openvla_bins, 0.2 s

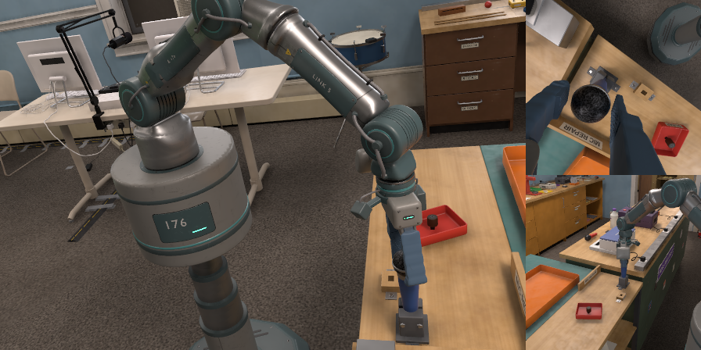R 255 148 890, 20 86 47, -7 -46 88, 66. Camera 751, -19 -86 -47

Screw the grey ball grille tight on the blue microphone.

118 131 125 111 53 87 188
